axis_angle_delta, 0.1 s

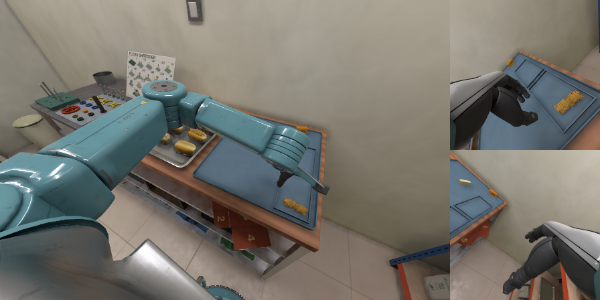R 482 -299 271, 0 0 -100, 100 0 0, 96, tips 15 -12 123, 21 106 124, 4 106 125. L 492 32 102, 0 0 -100, -100 6 0, 35, tips 15 -22 125, 21 -72 126, 4 -72 125. Base. Head 32 44. Camera 161 43 490, 61 38 -69, 52 -85 0

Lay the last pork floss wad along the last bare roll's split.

right position: 0.0 0.0 0.0
left position: -1.4 -3.4 -1.2; rotation: -0.09 -0.14 0.99 0.4; gripper: 3.5; thumb: 0.0 0.0 0.0; index: 0.0 0.0 0.0; middle: 0.0 0.0 0.0
base: 0.0 0.0 0.0
head: -0.2 0.0
